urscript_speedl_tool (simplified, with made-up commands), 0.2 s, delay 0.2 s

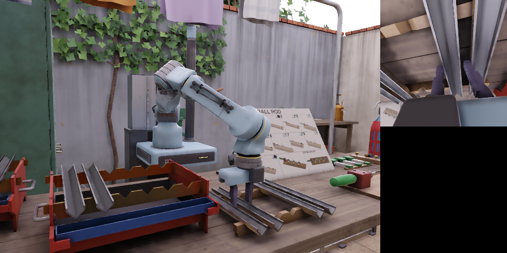R 151 254 630, 1 100 0, -88 1 -47, 36. Camera 295, 0 10 99, 100 -2 0

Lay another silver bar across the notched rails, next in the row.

speedl(in_tool([0.000, 0.000, 0.000, 0.00, 0.00, 0.00]), a=5)
rq_move(126)
